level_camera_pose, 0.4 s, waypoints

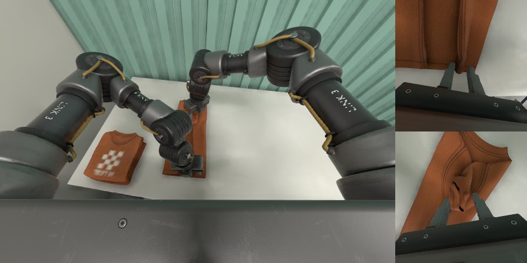R -14 560 455, -11 98 14, 79 0 61, 50. L -11 587 173, 25 97 -2, 96 -25 -9, 28. Base. Head 0 58. Camera 620, 0 85 53, 100 0 0
R497640364489598514579500561050 L497647293525597498596475491028 B500500500 E500500

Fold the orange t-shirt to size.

R496645364 L497649293
